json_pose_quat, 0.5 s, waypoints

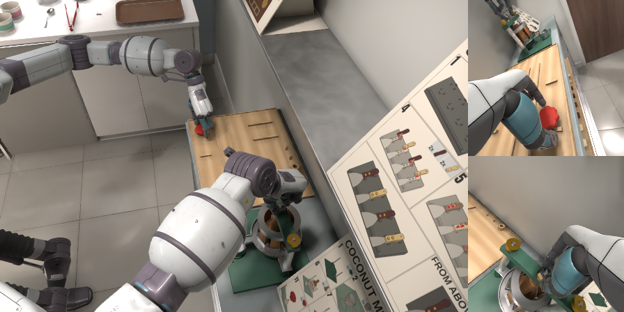R 885 -220 220, 1 1 -100, 97 22 1, 8, tips 16 37 153, 25 76 155, 9 56 78. L 747 285 40, 1 -2 -100, -30 95 -2, 40, tips 21 -17 153, 21 -99 155, 9 -55 93. Base. Camera 633 -705 1027, 16 63 -76, 98 -22 2
{"right": {"position": [0.885, -0.220, 0.220], "rotation": [0.001, 0.623, 0.782, 0.005], "gripper": 0.008, "thumb": [0.016, 0.037, 0.153], "index": [0.025, 0.076, 0.155], "middle": [0.009, 0.056, 0.078]}, "left": {"position": [0.747, 0.285, 0.040], "rotation": [0.002, -0.151, 0.988, -0.011], "gripper": 0.040, "thumb": [0.021, -0.017, 0.153], "index": [0.021, -0.099, 0.155], "middle": [0.009, -0.055, 0.093]}, "base": [0.000, 0.000, 0.000]}

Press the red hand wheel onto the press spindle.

{"right": {"position": [0.885, -0.220, 0.222], "gripper": 0.012, "thumb": [0.016, 0.035, 0.153], "index": [0.025, 0.078, 0.155]}, "left": {"position": [0.746, 0.285, 0.038], "gripper": 0.026, "thumb": [0.021, -0.025, 0.153], "index": [0.022, -0.089, 0.155], "middle": [0.009, -0.055, 0.092]}}
